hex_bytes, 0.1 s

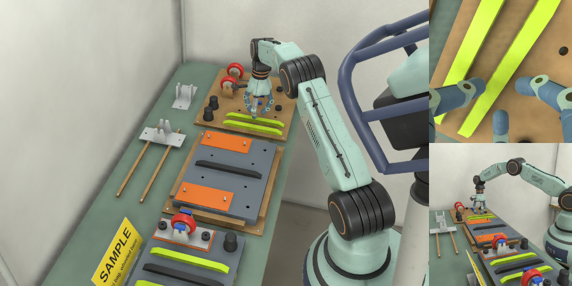R 163 1035 1291, -2 100 -9, 28 9 96, 36, tips 0 -26 146, 23 13 147, -22 13 147. Base. Camera 1074, 1 68 73, 100 -1 0

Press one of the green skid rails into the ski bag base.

80180C8737E58077FFC04800800800800800800800800800800800800
